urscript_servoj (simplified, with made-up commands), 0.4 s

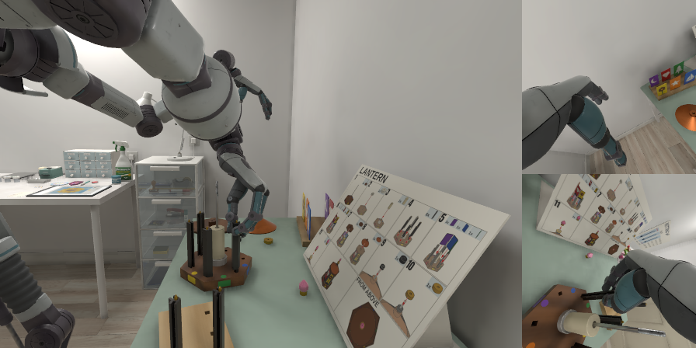R joints 106 22 -115 99 63 -104 111, 650 -112 134, -29 -34 -89, 76 -65 0, 4, tips 21 45 153, 33 70 154, 9 69 154. L joints 55 57 -8 103 56 -91 15, 701 502 398, 0 0 -100, -100 0 0, 119, tips 21 14 152, 30 -130 154, 6 -130 154. Torso joints 521. Base. Camera 657 -726 371, 7 98 -18, 100 -7 2
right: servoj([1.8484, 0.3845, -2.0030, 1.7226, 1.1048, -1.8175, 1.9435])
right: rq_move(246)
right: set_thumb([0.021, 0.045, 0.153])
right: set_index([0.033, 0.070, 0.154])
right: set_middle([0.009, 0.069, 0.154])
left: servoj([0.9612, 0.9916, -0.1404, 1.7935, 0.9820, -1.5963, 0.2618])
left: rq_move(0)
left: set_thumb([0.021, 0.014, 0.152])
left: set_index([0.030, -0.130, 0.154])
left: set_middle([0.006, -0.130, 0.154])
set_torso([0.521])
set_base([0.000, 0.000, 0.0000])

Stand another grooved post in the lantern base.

right: servoj([1.8383, 0.3826, -2.0062, 1.7163, 1.0962, -1.8121, 1.9460])
right: rq_move(255)
right: set_thumb([0.021, 0.058, 0.148])
right: set_index([0.032, 0.064, 0.152])
right: set_middle([0.008, 0.062, 0.151])
set_base([0.000, 0.000, 0.0003])
